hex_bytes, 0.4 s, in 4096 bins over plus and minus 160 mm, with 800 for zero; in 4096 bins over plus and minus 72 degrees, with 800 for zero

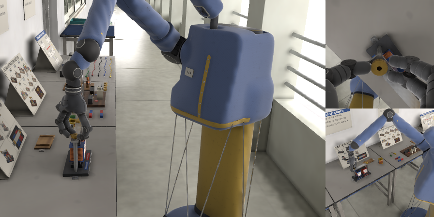R -311 620 1415, 0 100 1, -82 0 57, 29, tips 0 -27 158, 15 25 160, -15 25 160. Base. Camera 780, 1 33 95, 100 -4 0

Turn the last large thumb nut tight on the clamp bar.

7FB7FC8118018024C9E2B80081D7F98007F58048007F0801800800800
